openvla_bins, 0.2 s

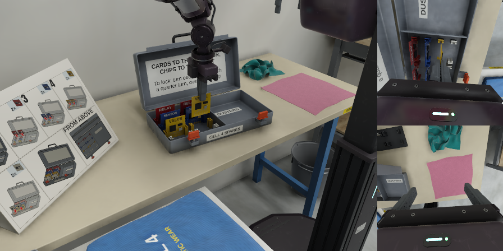R 385 -450 1300, 0 85 53, 86 -28 44, 110. L 43 -95 1103, 0 85 53, 46 47 -75, 1. Base. Camera 638, 0 -85 -53

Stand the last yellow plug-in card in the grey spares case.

128 128 128 128 128 128 255 128 140 136 128 128 128 0 128 128 128
